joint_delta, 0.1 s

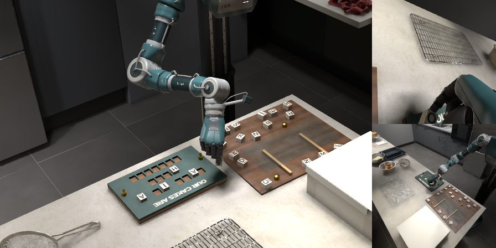R joints 24 36 -34 102 11 -81 60, 563 -224 88, 1 0 -100, 90 -44 1, 13, tips 15 26 124, 15 64 125, 7 44 67, -10 40 59, -21 40 53. Torso joints 888. Base. Camera 1990 -692 1268, -80 21 -57, 30 95 -7

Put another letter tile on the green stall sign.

R447629528526637647380487t501513497i502487496m500500497r500501499l500500499 B500500500
